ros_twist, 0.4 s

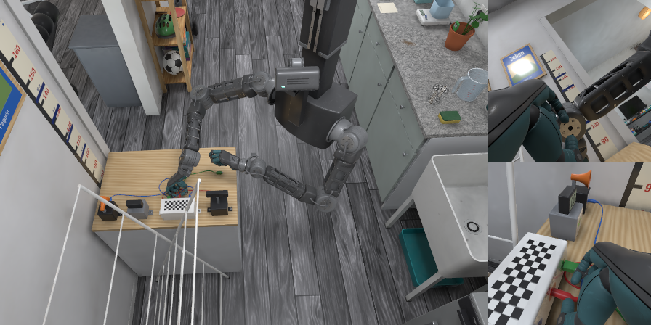R 636 -263 43, 22 42 -88, 68 -71 -16, 12, tips 17 28 107, 17 67 107, 7 42 69, -10 42 61. L 441 -213 196, 47 -73 -49, -26 42 -87, 11, tips 18 -28 106, 17 -66 108, 6 -43 74, -10 -40 66. Base. Camera 975 535 1524, -39 -39 -83, -68 73 -2

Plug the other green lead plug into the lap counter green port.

right_twist: {linear: {x: -0.082, y: -0.077, z: 0.093}, angular: {x: -0.02, y: 0.00, z: 0.13}}
right_gripper: {position: 0.010}
right_thumb: {thumb_x: 0.000, thumb_y: 0.002, thumb_z: 0.000}
right_index: {index_x: 0.000, index_y: -0.011, index_z: 0.003}
right_middle: {middle_x: -0.001, middle_y: 0.003, middle_z: 0.008}
right_ring: {ring_x: 0.000, ring_y: -0.005, ring_z: 0.006}
left_twist: {linear: {x: 0.000, y: 0.000, z: 0.000}, angular: {x: 0.00, y: 0.00, z: 0.00}}
left_gripper: {position: 0.012}
left_thumb: {thumb_x: 0.000, thumb_y: 0.000, thumb_z: 0.000}
left_index: {index_x: 0.000, index_y: 0.000, index_z: 0.000}
left_middle: {middle_x: 0.000, middle_y: 0.000, middle_z: 0.000}
left_ring: {ring_x: 0.000, ring_y: 0.000, ring_z: 0.000}
cmd_vel: {linear: {x: 0.000, y: 0.000}, angular: {z: 0.000}}
